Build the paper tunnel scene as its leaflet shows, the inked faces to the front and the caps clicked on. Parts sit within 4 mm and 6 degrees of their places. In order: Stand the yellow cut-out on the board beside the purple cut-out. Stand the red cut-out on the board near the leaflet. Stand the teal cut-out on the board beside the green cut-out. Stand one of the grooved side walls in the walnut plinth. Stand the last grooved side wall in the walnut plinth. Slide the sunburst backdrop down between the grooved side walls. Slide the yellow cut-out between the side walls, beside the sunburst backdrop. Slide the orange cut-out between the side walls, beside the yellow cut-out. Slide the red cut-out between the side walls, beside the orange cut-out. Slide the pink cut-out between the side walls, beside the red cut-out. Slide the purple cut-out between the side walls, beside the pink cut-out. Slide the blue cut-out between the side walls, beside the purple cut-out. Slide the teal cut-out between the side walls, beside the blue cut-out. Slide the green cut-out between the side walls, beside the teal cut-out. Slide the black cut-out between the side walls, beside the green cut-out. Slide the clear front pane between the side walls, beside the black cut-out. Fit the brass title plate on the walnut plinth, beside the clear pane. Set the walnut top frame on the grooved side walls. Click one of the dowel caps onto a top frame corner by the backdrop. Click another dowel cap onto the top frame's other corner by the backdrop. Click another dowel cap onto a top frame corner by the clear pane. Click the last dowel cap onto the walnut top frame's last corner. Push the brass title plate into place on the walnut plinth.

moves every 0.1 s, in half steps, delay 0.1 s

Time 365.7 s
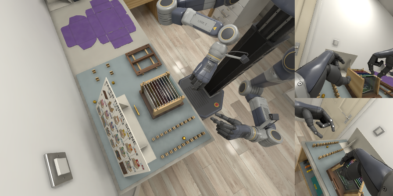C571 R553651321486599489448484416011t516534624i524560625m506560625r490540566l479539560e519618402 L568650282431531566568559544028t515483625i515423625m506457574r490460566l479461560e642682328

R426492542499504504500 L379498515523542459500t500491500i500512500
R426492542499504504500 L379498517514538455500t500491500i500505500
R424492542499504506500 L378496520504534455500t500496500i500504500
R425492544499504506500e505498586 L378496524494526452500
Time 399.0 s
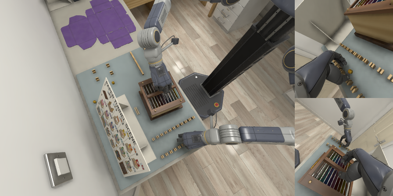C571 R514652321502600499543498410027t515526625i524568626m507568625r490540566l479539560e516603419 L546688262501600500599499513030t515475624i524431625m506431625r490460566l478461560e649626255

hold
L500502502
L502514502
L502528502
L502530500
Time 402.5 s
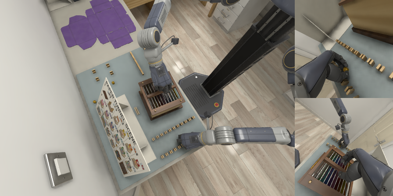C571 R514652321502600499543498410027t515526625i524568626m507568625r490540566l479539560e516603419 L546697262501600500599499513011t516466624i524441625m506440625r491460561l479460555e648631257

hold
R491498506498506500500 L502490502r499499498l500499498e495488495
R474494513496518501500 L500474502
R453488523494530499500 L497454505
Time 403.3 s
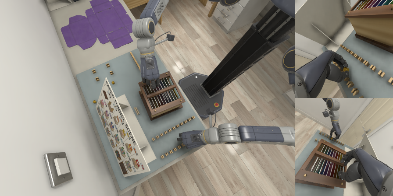C571 R500648326501600492514492401027t515526625i524568626m507568625r490540566l479539560e517602429 L543684263500600500599500513011t515466624i524441625m506440625r490459557l478458552e647624254

R428484531490544500500e508484533 L443412545
R443486524492536501500 L437418548
R461490519494528501500 L434424552e416456505
R478492512496518501500 L431432557500500502500e415456511
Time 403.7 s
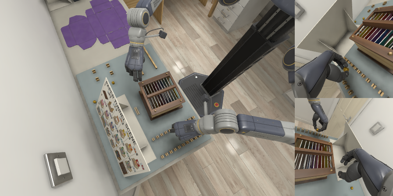C571 R484645332498599486481486403027t515526625i524568626m507568625r490540566l479539560e519598437 L531665273501600500599499513011t515466624i524441625m506440625r490458556l478458551e632615253

R491496506 L423444560e408466520
L421460561e404476529
L423478560500500502500e411486534
L440498549e430498531
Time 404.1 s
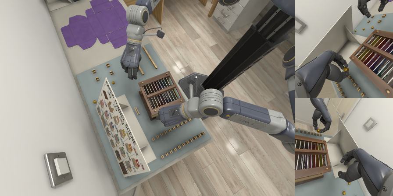C571 R481644334497599484473484405027t515526625i524568626m507568625r490540566l479539560e519596439 L514653285500600500599500513011t515466624i524441625m506440625r490458556l478458551e613607257

L465518531
L486522513t500490497m500506498r500499500
L499512504
L502502500
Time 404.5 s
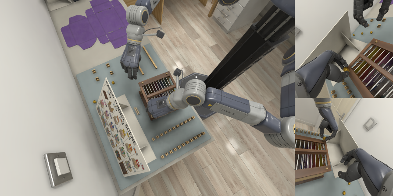C571 R481644334497599484474484405027t515526625i524568626m507568625r490540566l479539560e519596439 L505656293500600501599500513011t515466624i524441625m506440625r490458556l478458551e603607262

hold
Li499506498
Lt500489496
hold
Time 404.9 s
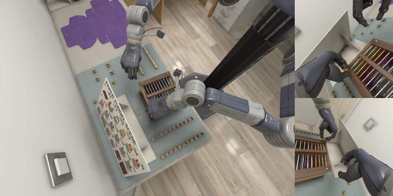C571 R481644334496599484474484405027t515526625i524568626m507568625r490540566l479539560e519596439 L505656293499600501599501513010t515466624i524441625m506441626r490457556l478458551e603608262

R504500499 Lm500506497
R506500499 L504498499
Lt500488497
R502498502
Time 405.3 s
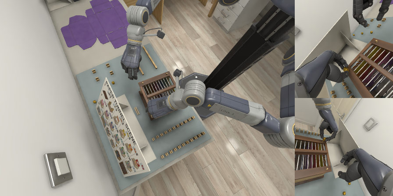C571 R481645334497599484474484405027t515526625i524568626m507568625r490540566l479539560e519596439 L505656292499600500599501513010t515466624i524441625m506441625r490457556l478458551e603608261

hold
L502500502
L502504502496500501500
L502506502492500503500
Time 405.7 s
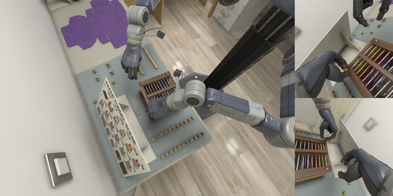C571 R481644334496599484474484405027t515526625i524568626m507568625r490540566l479539560e519596439 L505656292499600500599501513010t515466624i524441625m506441625r490457556l478458551e603608261

L502506502
L502506502
L502506500
L502504500
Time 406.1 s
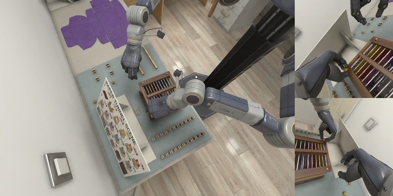C571 R481644334496599484474484405027t515526625i524568626m507568625r490540566l479539560e519596439 L505658293498600497599503513010t515466624i524441625m506441625r490457556l478458551e603608261

L504502499
hold
L502500502
hold
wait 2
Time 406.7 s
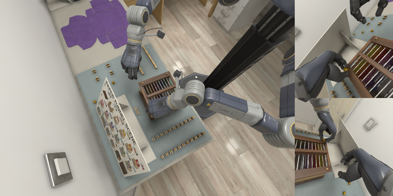C571 R481644334496599484474484405027t515526625i524568626m507568625r490540566l479539560e519596439 L505659293498600497599502513010t515466624i524441625m506441625r490457556l478458551e603609261

L502500500t502481493i498510497m500510496l501500501
L502504502t503474489i498513495m499513494
L502510502t503473489
L502512502i497514494m499514493
L502510500
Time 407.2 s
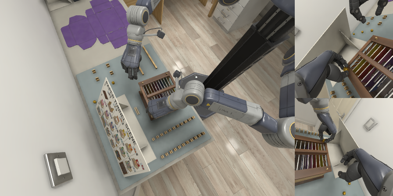C571 R481644334496599484474484405027t515526625i524568626m507568625r490540566l479539560e519596439 L505660293498600497599502513008t515465624i524442625m505441625r490457556l478458551e603609262

L502510500t503473489l500500499
L502514500
L502518500
L502520500
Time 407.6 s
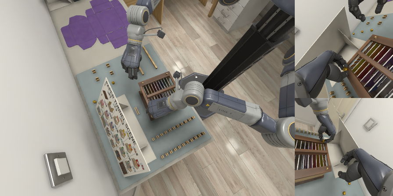C571 R481644334496599484474484405027t515526625i524568626m507568625r490540566l479539560e519596439 L505661293497600497599503513008t515465624i523442625m505442625r490457556l478458551e603610262

hold
hold
L502508500t502476491i498511496m501511496e500498500
L502500500t501490497i499505499m501504499e500494500
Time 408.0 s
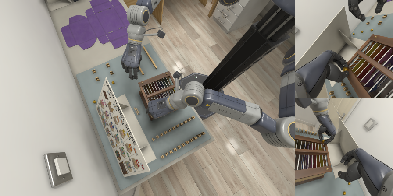C571 R482644334496599484474484405027t515526625i524568626m507568625r490540566l479539560e519597438 L505661293497600497599504513008t515466624i523443625m505443624r490457556l478458551e603611262

L502500502500500500500t500501500i500499500m499500500e500498500
L502498502t500501500i500498500m499499500e500500500
L504478501t500502500i500497500m499497500e498488500
L504456501t500503500i500496500m500496500e496476501
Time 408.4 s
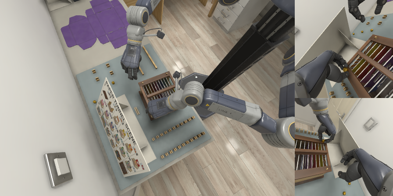C571 R481645334497599484474484405027t515526625i524568626m507568626r490540566l479539560e519597438 L505661293497600497599503513012t515468625i523441625m504441625r490457556l478458551e603610262

L502448502t500508500i500492500m500492500r500502503l500501503
L502456502m501493500r500503504
L502474502t500504500i500495500m501495500r500502506l501502506
Lm501498500l500501503
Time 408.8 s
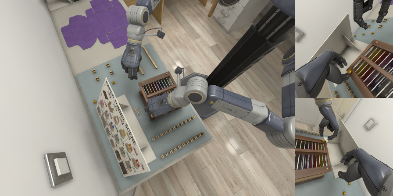C571 R481644334496599484474484405027t515526625i524568626m507568625r490540566l479539560e519597439 L505652293497600497599503513026t515475625i523433625m505433625r490459559l478459553e603605261

Li500499500m501499500
Lm501499500r500500502l500500502
R507498503 L507498503r500500502
R529498513 L527498514r500500502
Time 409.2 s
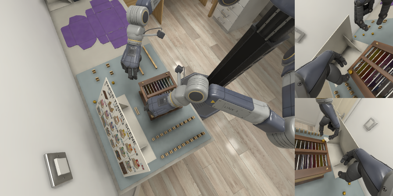C571 R481644334497599484474484405027t515526625i524568626m507568625r490540566l479539560e519597439 L505651293497600497599503513030t514476625i523431625m506431625r490460563l478460557e603605261

R549500526e512482534 L547498524r500500502l501500502
R554500529 L554498529
R547498524 L547498524
R529500513 L527500514500500498500
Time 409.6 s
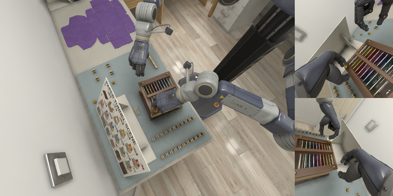C571 R491644339496599484474484405027t515526625i524568626m507568625r490540566l479539560e522593445 L514650298497600497599504513030t514476625i523431625m506431625r490460566l479461559e608604259

R509500505 L509500505
hold
hold
hold
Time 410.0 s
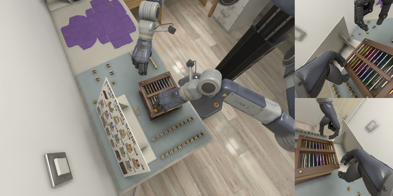C571 R492645340496599484474484405027t515526625i524568626m507568625r490540566l479539560e523592447 L516651299498600497599503513030t514476625i523431625m506431625r490460566l479460559e609604259

Re495518497
Re493534497
Re493538497
hold
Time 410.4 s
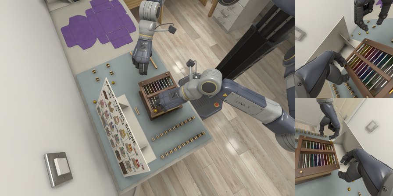C571 R493645340497599484474484405027t515526625i524568626m507568625r490540566l479539560e522596448 L516651299498600497599503513030t514476625i523431625m506431625r490460566l479460559e609604259

hold
hold
hold
B506500500
B518501500
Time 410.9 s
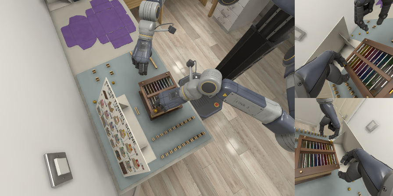C571 R493645340496599484474484405027t515526625i524568626m507568626r490540566l479539560e522598448 L516651299498600497599503513030t514476625i523431625m506431625r490460566l479460559e609604259

L498502498 B530502499
B537502499
B538502499
B533501499
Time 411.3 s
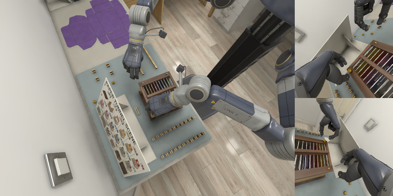C571 R481645333497599484473484405027t515526625i524568626m507568625r490540566l479539560e512598442 L504651292498600497599502512030t514476625i523431625m506431625r490460566l479460559e599604253

B522501499
hold
hold
hold
